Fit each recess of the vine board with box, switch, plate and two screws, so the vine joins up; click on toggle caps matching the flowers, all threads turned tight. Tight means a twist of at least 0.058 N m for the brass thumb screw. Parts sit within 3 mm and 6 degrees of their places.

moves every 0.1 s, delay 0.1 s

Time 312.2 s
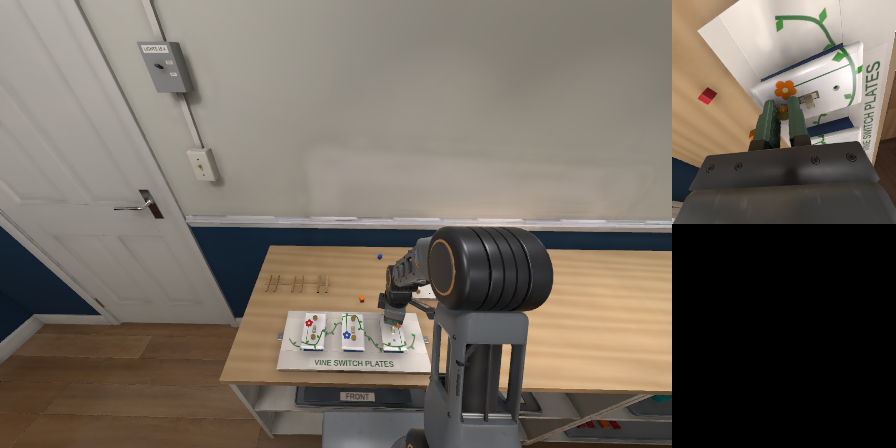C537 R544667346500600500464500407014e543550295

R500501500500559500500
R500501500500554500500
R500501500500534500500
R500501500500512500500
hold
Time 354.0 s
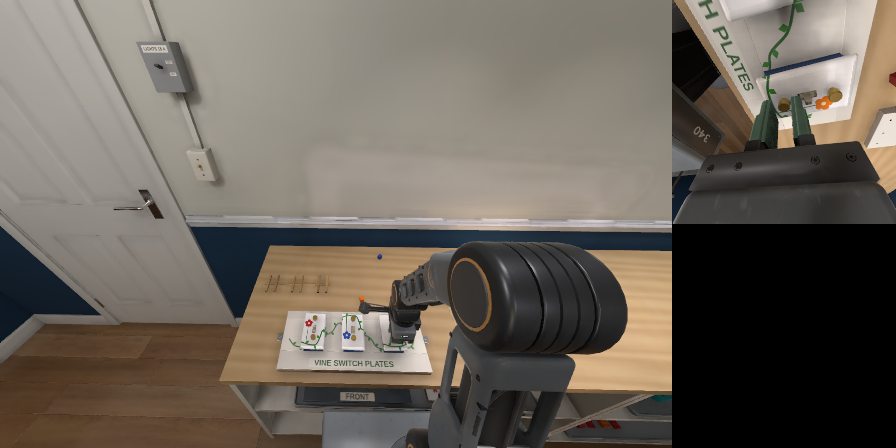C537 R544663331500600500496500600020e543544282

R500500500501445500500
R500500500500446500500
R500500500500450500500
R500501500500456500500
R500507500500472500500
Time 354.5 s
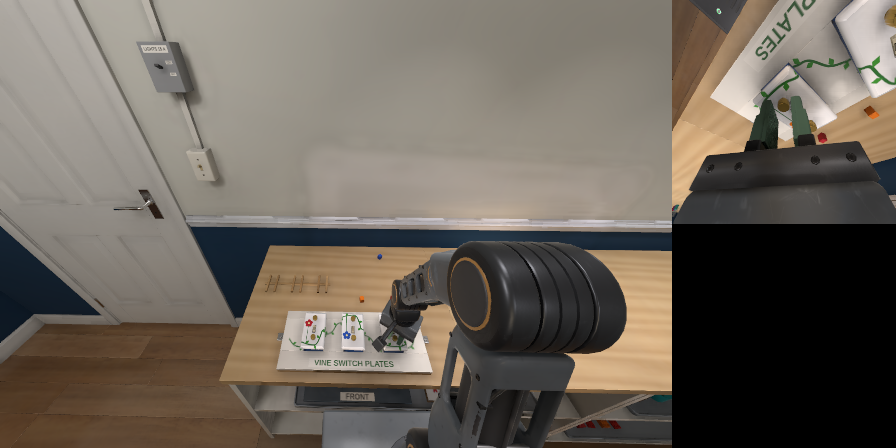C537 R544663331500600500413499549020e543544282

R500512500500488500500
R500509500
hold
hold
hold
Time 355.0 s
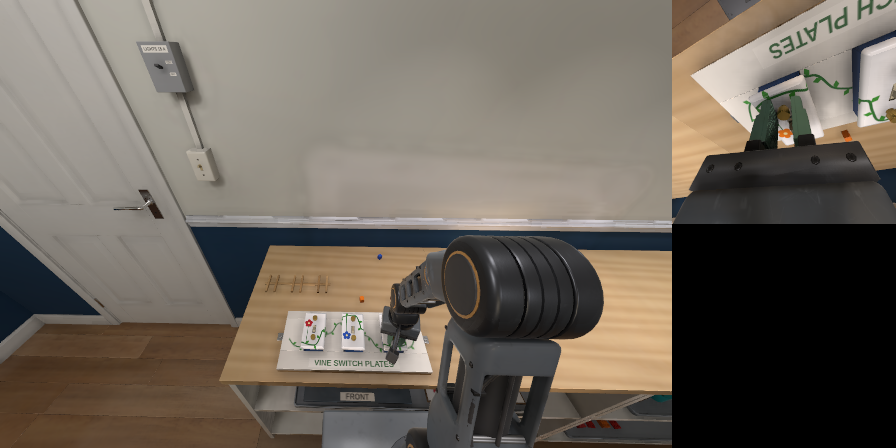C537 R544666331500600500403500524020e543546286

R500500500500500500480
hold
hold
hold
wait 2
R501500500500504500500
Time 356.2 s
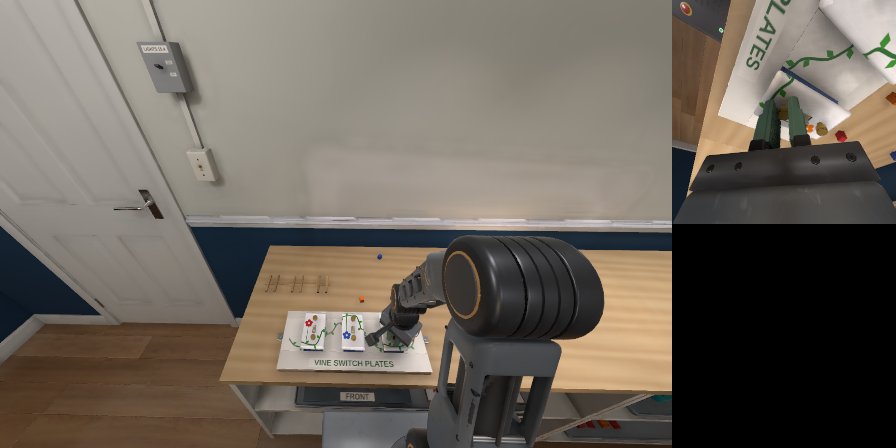C537 R544666331500600501441499581014e543545286

R500502500500559500500
R500502500500559500500
R500502500500559500500
R500502501500559501500
R500502501500559501500
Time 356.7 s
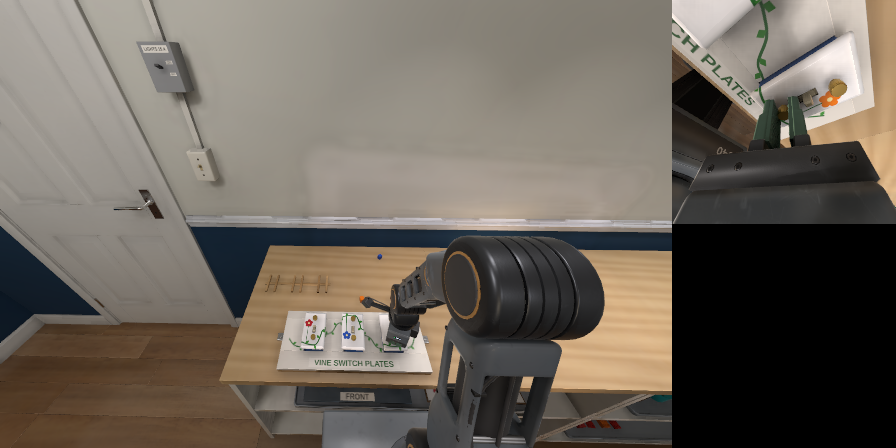C537 R544666331500600501548499588014e543545286

R500502501500559500500
R500502500500559500500
R500502500500559501500
R500502501500559501500
R500502501500560501500
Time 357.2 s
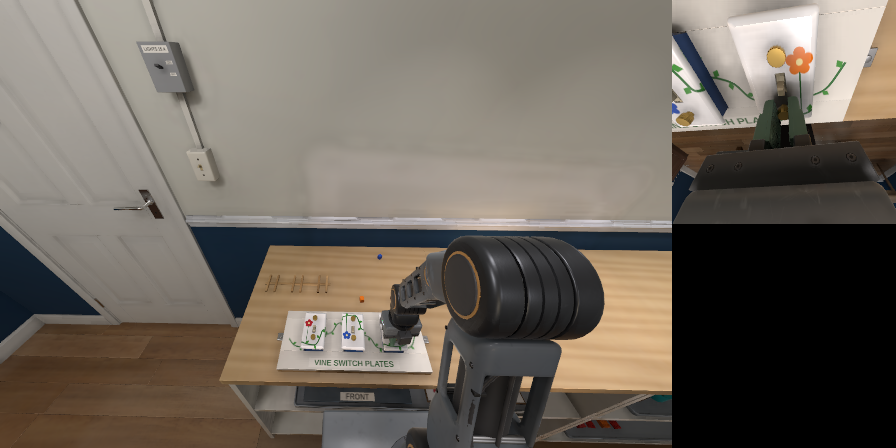C537 R544667331500600501600500495014e543545286

R500502501500559500500
R500502501500559500500
R500502500500559501500
R500502500500559501500
R500502500500559500500
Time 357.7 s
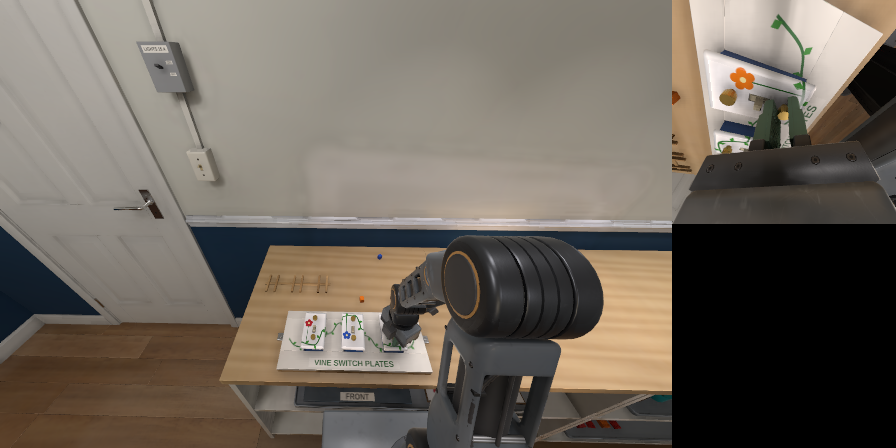C537 R544667331500600501539501408014e543546286

R500502500500558500500
R500502500500559501500
R500502500500560501500
R500502500500560500500
R500502500500560500500
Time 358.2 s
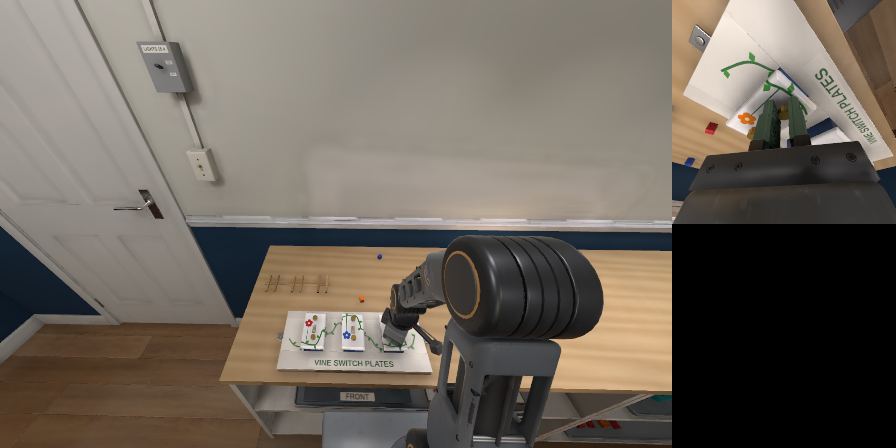C537 R544667331500600501435500424014e543546286

R500502500500555501500
R500502500500534500500
R500502500500512500500
hold
hold
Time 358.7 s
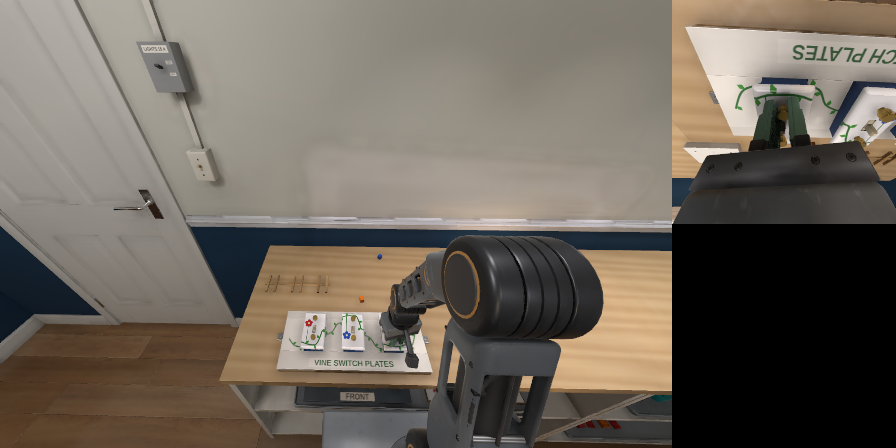C537 R544667331500600501402500479014e543546286

R500502500500500500510
R500502500500500500506
hold
hold
R500499500
R500492500500498500500
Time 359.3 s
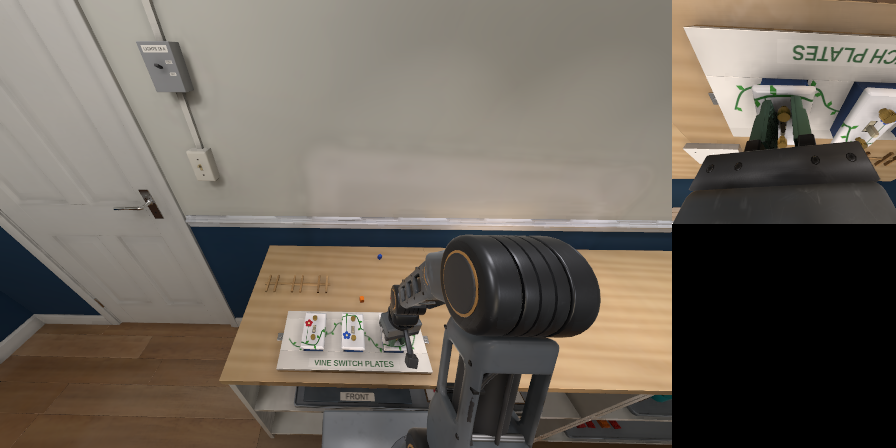C537 R544667331500600501402500479020e543546286

R500486500500493500500
R500489500500476500500
R500496500500459500500
R500500500500450500500
R500500500500446500500
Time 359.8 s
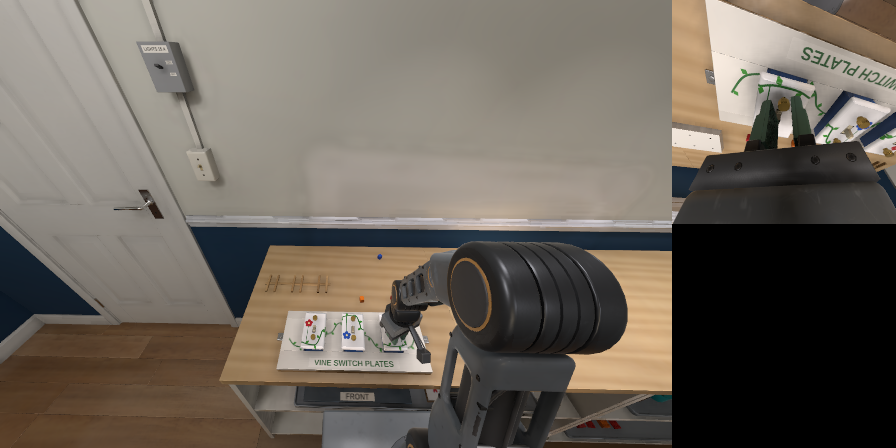C537 R544663331500600501415500447020e543544282

R500500500500445500500
R500500500500445500500
R500500500500445499500
R500500500500445499500
R500500500500445500500
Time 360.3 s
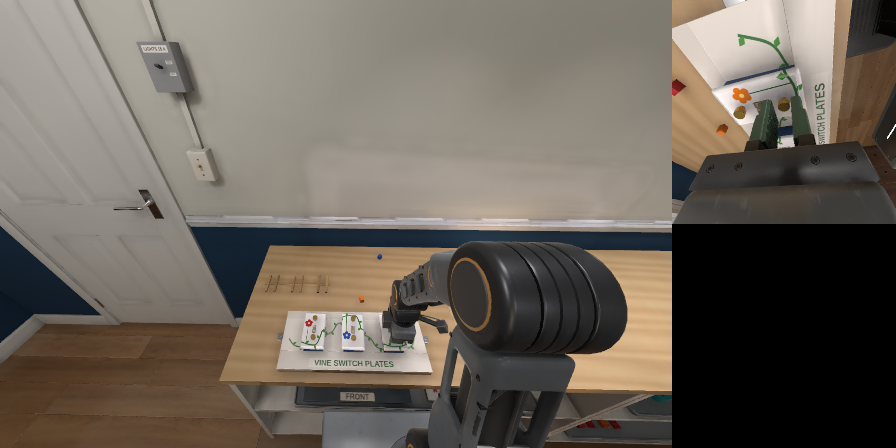C537 R544663331500600500503500400020e543544282

R500500500500445500500
R501500500500445500500
R500500500500445500500
R500500500500445500500
R500500500500444500500
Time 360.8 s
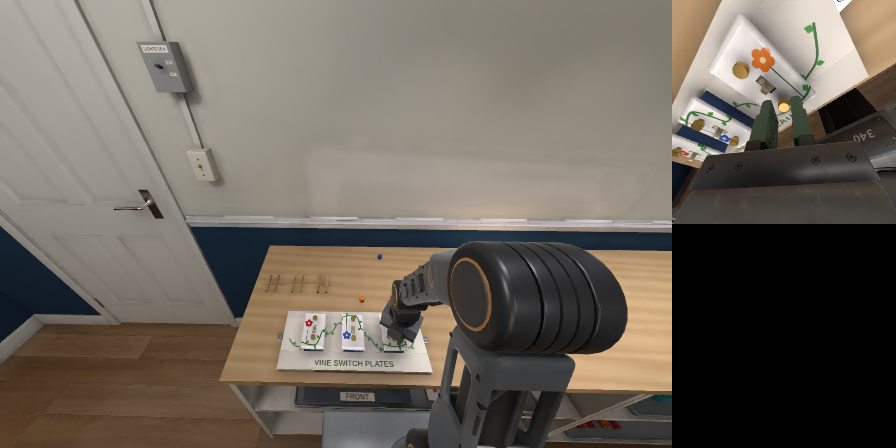C537 R544663331500600500588500453020e543544282

R500500500500444500500
R500500500500445500500
R500500500500445499500
R500500500500446499500
R500500500500445500500
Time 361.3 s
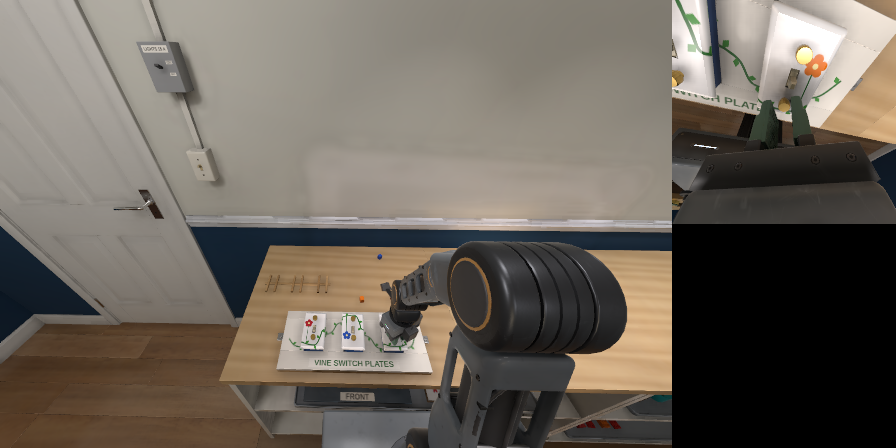C537 R544663331500600500584500554020e543544282

R500500500500444500500
R500500500500445500500
R500500500500445500500
R500500500500445500500
R500500500500444500500
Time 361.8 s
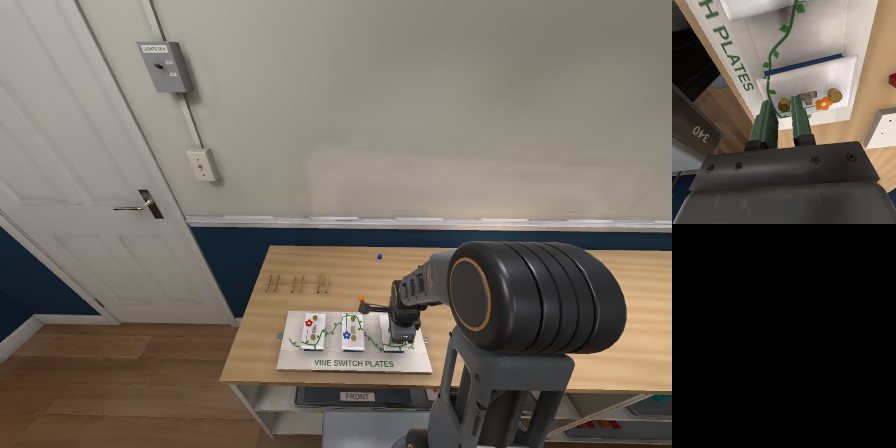C537 R544663331500600500495500600020e543544282

R500500500500444500500
R501500500500445500500
R501500500500450500500
R500501500500457500500
R500508500500473500500
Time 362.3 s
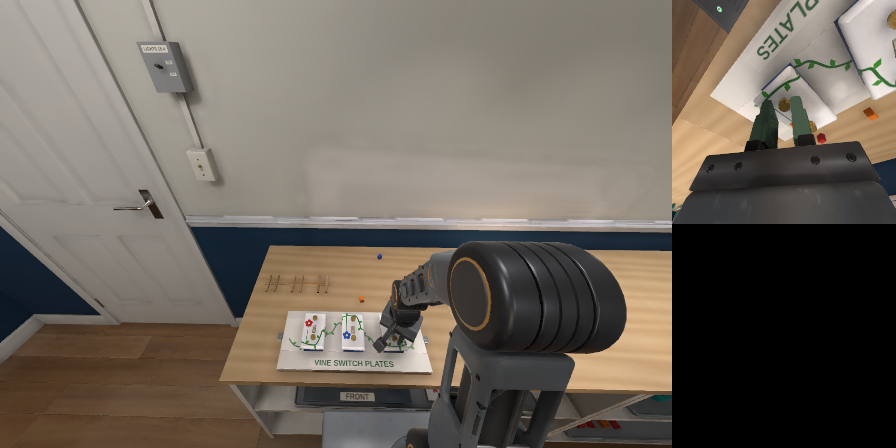C537 R544663331500600500412500547020e543544282

R500513500500489500500
R500510500500497500500
hold
hold
hold
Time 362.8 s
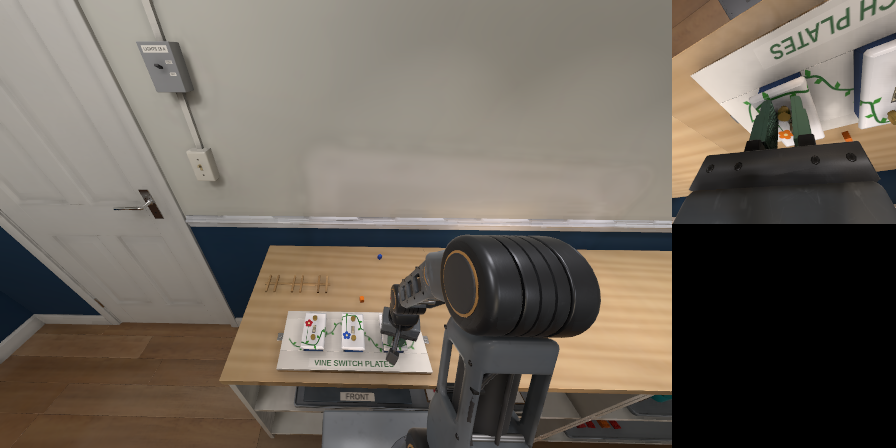C537 R544667331500600500403500523020e543546286

R500500500500500500480
hold
hold
hold
hold
hold
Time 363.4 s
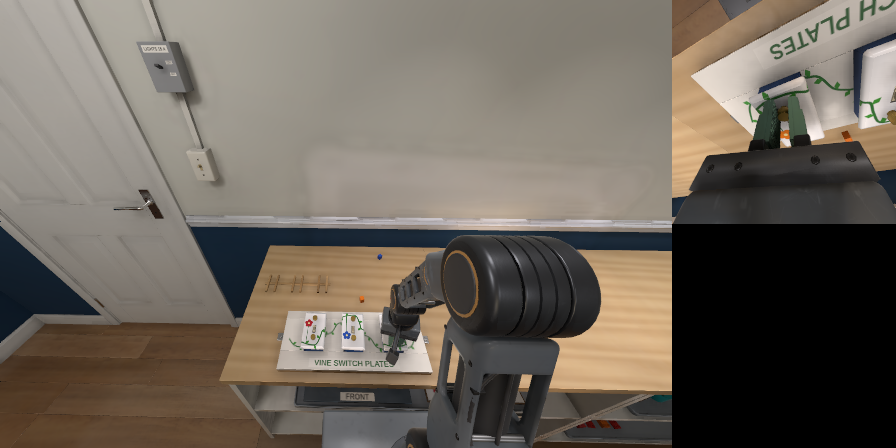C537 R544667331500600500403500523014e543546286

R500500501500504500500
R500500501500525500500
R500501501501547500500
R500501500501556500500
R500501500500559500500
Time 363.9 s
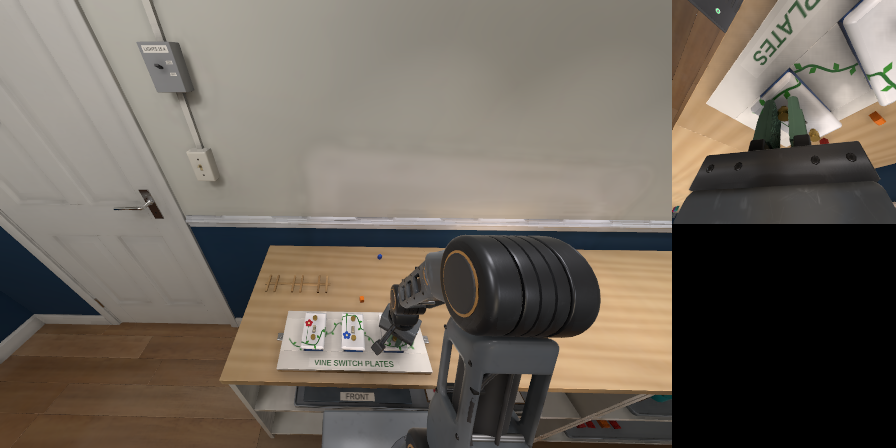C537 R544667331500600500425500566013e543546286

R500501500500559500500
R500501500500559500500
R500501500500559500500
R500501500500559500500
R500501500500559500500
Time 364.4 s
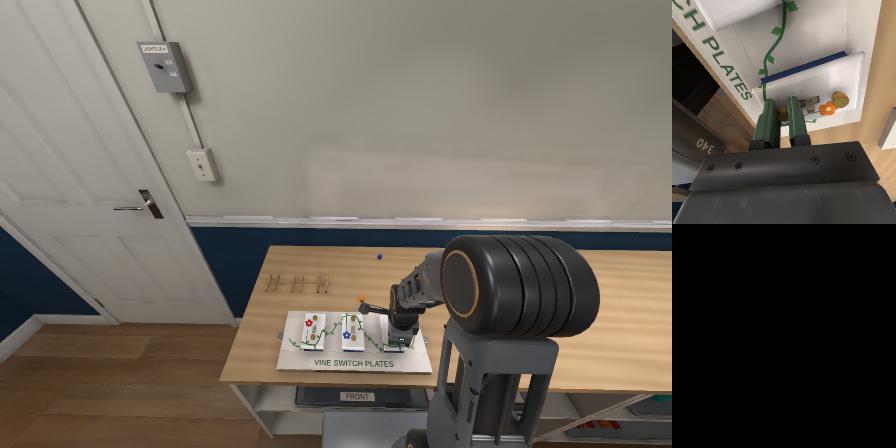C537 R544667331500600500527500596013e543546286

R501501500500559500500
R500501500500558500500
R500502500501559500500
R500502500501559500500
R500501500500559500500
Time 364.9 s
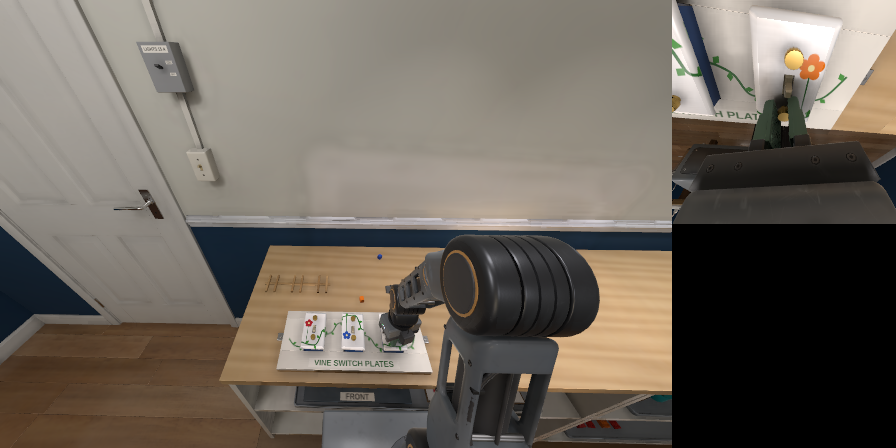C537 R544667331500600501598499518013e543546287

R500502500500559500500
R500502500500559500500
R500502500500558501500
R500502500500559501500
R500502500500559500500
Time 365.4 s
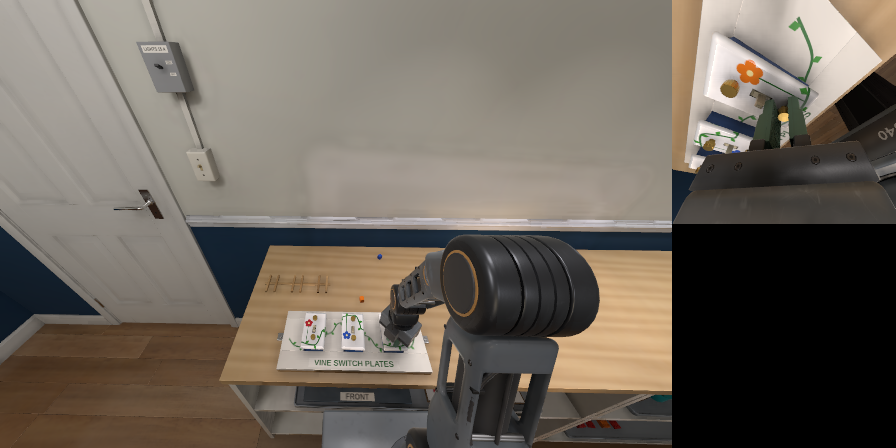C537 R544667331500600500559500419013e543546287

R500502500500558500500
R500502500500559500500
R500502500500559500500
R500502500500558500500
R500502500500559500500
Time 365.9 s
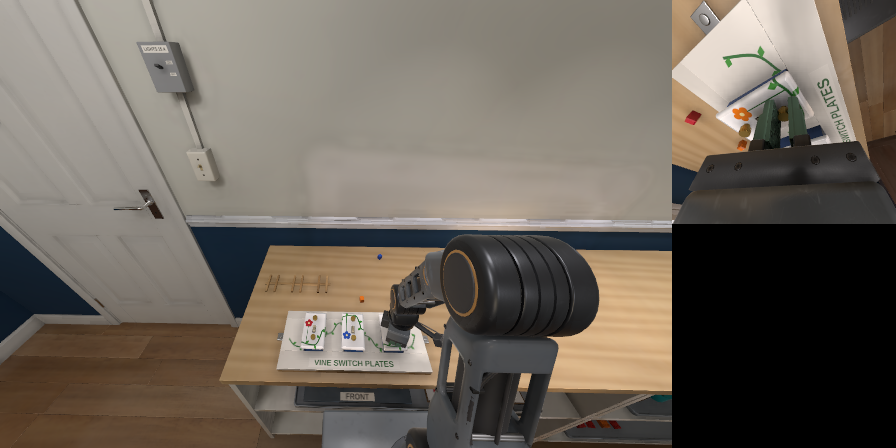C537 R544667331500600500453500412013e543546287

R500502500500558500500
R500502500501555500500
R500502501500534500500
R500502501500512500500
hold
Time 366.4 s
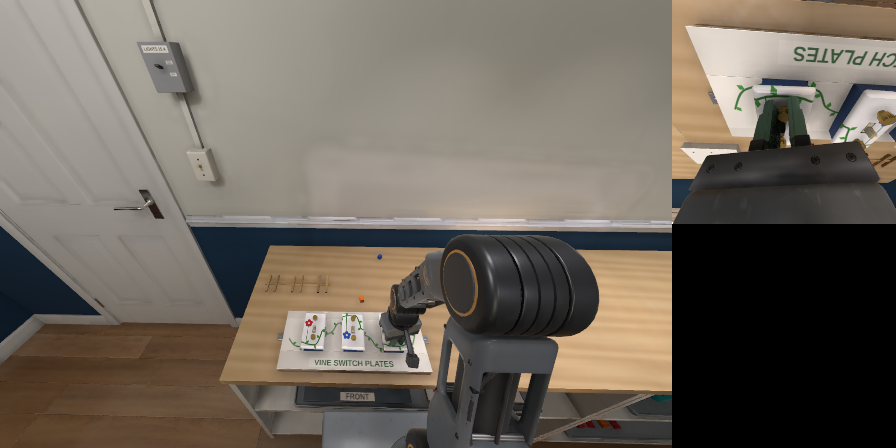C537 R544667331500600500402500478013e543546287

hold
R500502501500500500510
R500502501500500500506
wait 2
R500499499
R500491499500498500500
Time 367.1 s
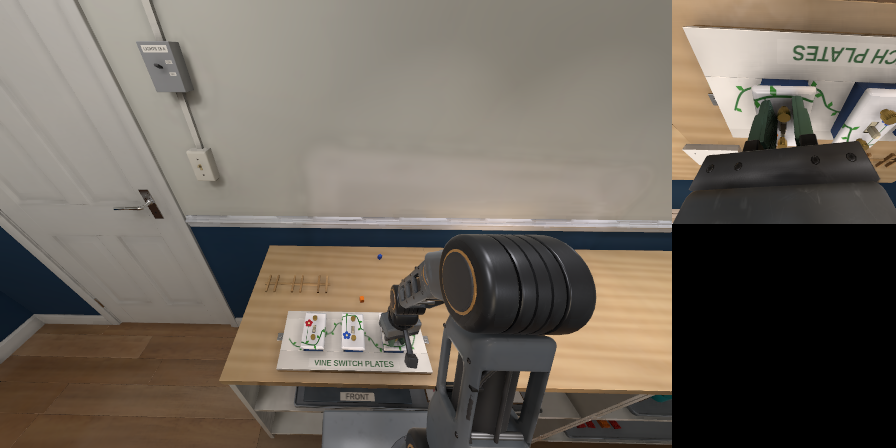C537 R544668331500600500402500479019e543546287

R500484500500494500500
R500488500500479500500
R500496500500462500500
R500499500500452500500
R500499500500448500500
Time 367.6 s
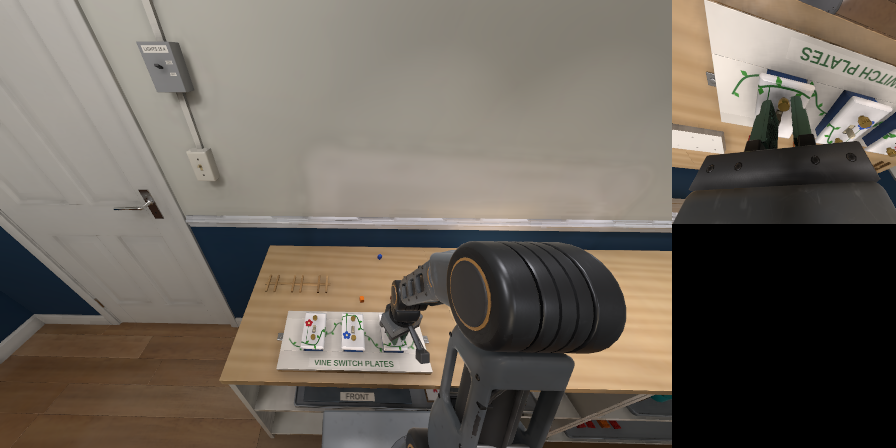C537 R544663331500600500414500449019e543544282

R500500500500446500500
R500501501500446500500
R500500500500446500500
R500500500500445500500
R500500500500445500500
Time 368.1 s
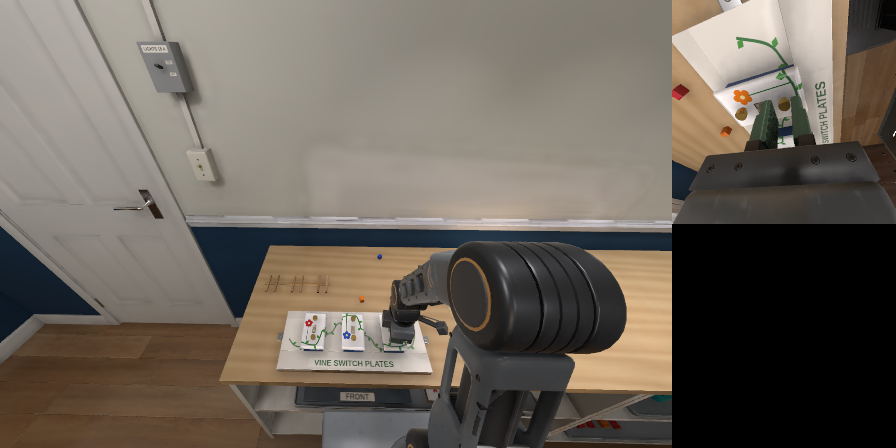C537 R544663331500600500498500400019e543544282

R500500500500446500500
R500500500500446500500
R500500500500447499500
R500500500500451499500
R500501500500458500500
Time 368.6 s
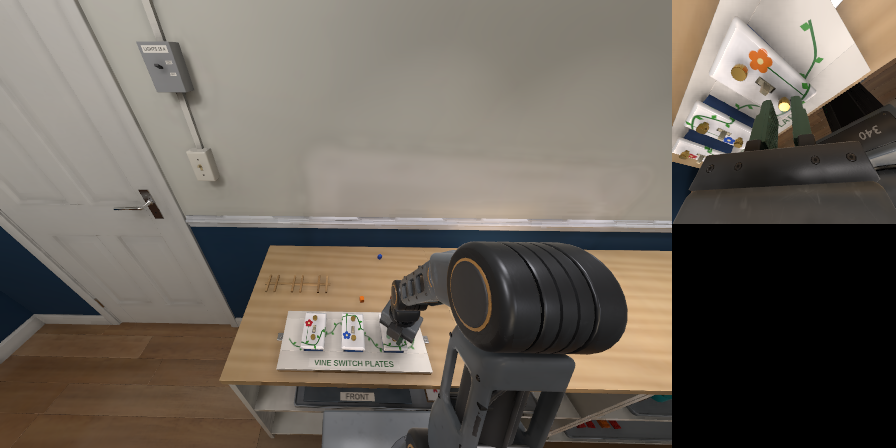C537 R544663331500600501585500447019e543544282

R500508500500474500500
R500514500500490500500
R500510500
R500503500
hold
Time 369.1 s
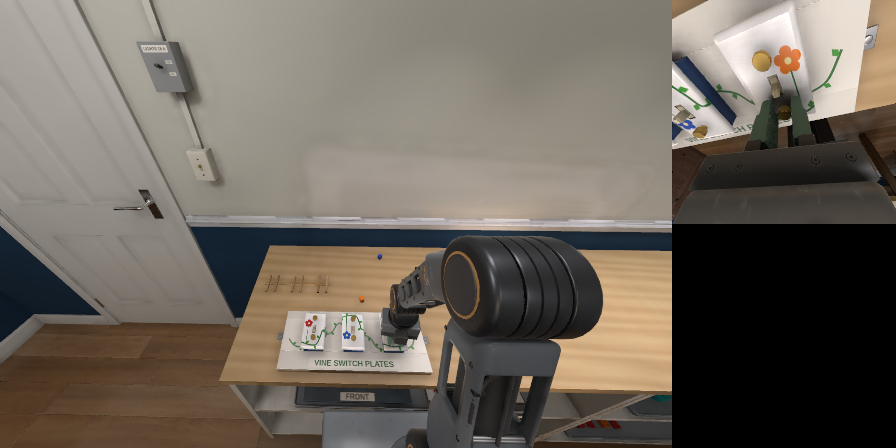C537 R544667331500600501599500486019e543546286

hold
R500500500500500500481
hold
hold
hold
hold
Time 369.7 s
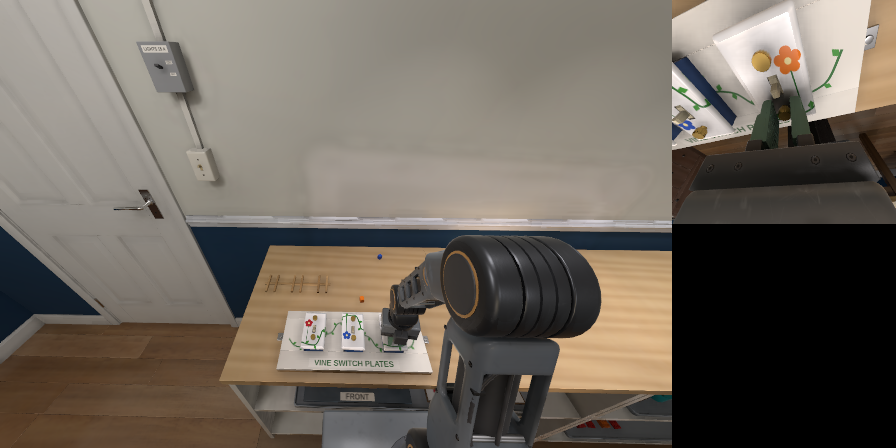C537 R544667331500600501599500486015e543546286

hold
R500500500500504500500
R500500500500522500500
R500501500500541500500
R500501500500550500500
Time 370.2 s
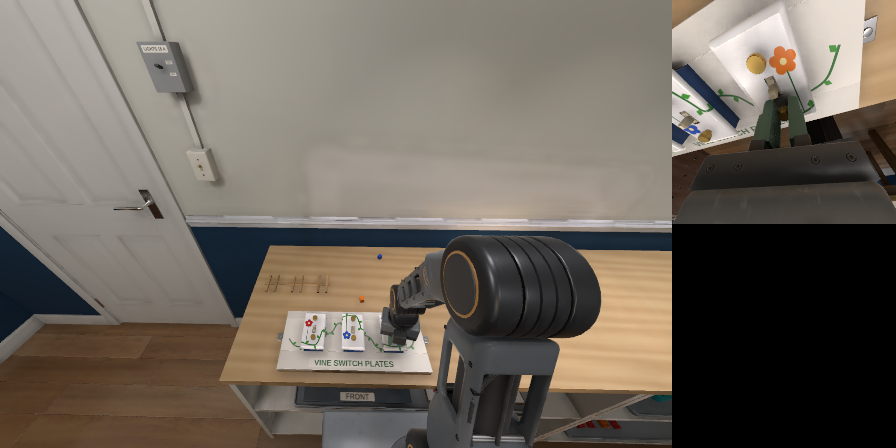C537 R544667331500600501596500472014e543546286

R500501500500552500500
R500501500500552501500
R500501500500551501500
R500501501500552500500
R500501501500552500500
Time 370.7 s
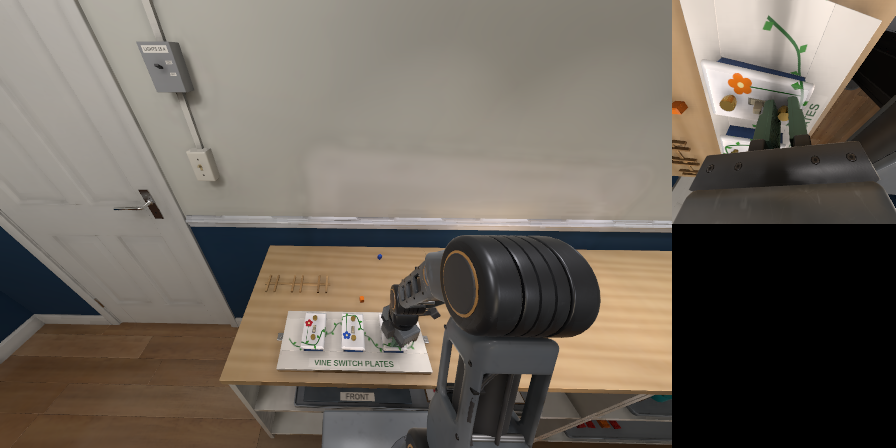C537 R544667331500600500531500405014e543546286

R500501501501552500500
R500501501501552500500
R500501501500552500500
R500501501500553500500
R500501501501553500500
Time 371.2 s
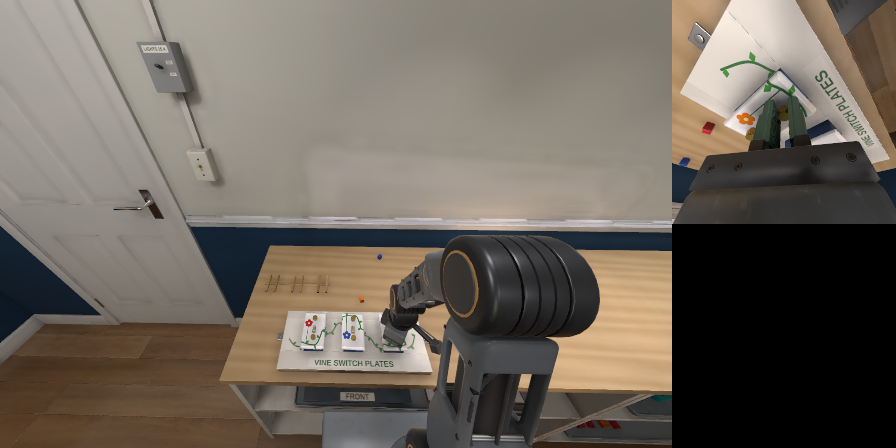C537 R544667331500600500438500421014e543546287

R501501501501549500500
R501501501500531500500
hold
hold
hold
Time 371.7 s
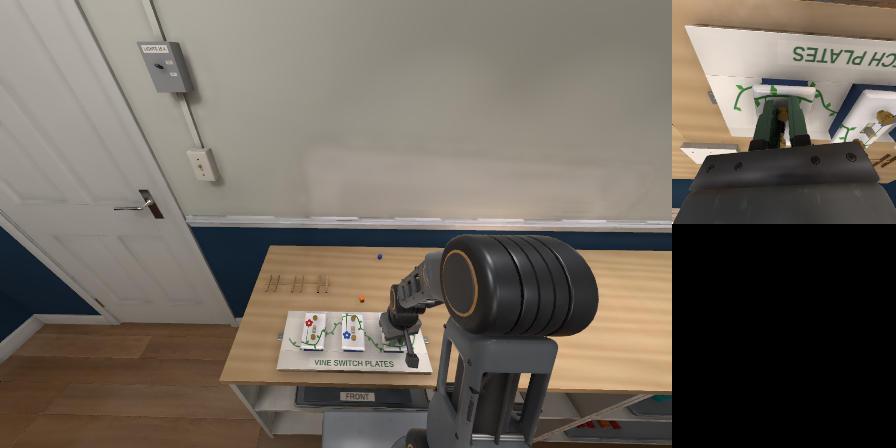C537 R544667331500600500403500477014e543546287

R500501501501500500510
R500501501501500500506
hold
hold
R500495500500499500500
R500487500500498500500
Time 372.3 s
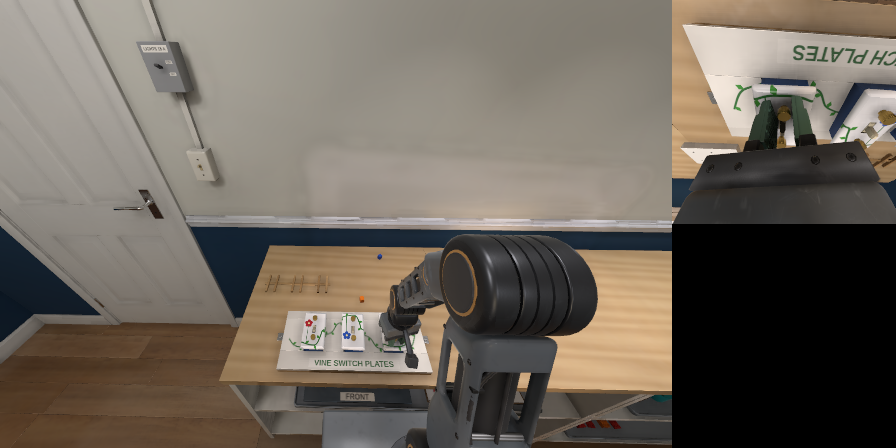C537 R544667331500600501403500478020e543546287

R500486502500487500500
R501492506500469500500
R501498509499456500500
R500500509499450500500
R500500510500447500500
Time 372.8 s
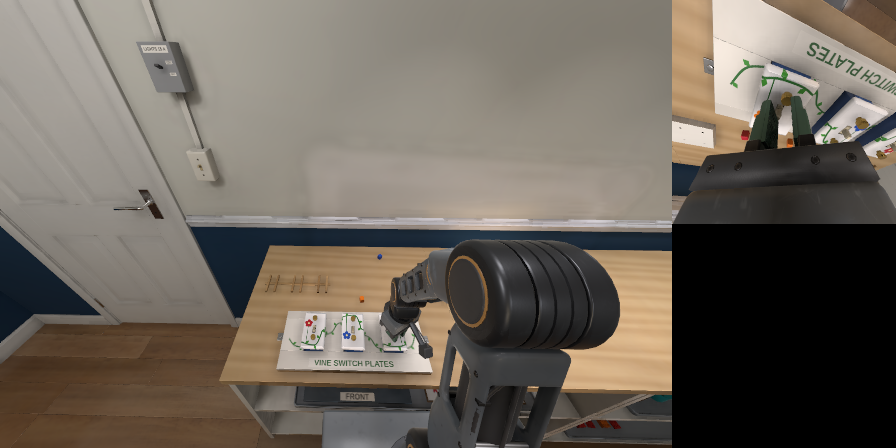C537 R544663333500600500420500440020e543545284

R501500510500446500500
R501501510500446500500
R500501510500446500500
R500500511500446500500
R500500510500446500500
